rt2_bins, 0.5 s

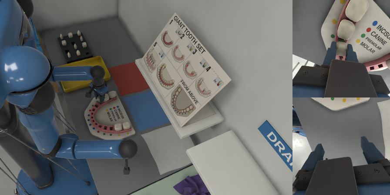R 340 -263 139, 2 36 -93, 100 -5 0, 94. L 338 108 81, 0 0 -100, 45 -89 0, 26. Base. Camera 163 -695 1252, 30 50 -81, 92 -38 10

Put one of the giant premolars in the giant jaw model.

0 128 128 128 128 128 128 0 128 128 124 128 128 128 254 128 128 128
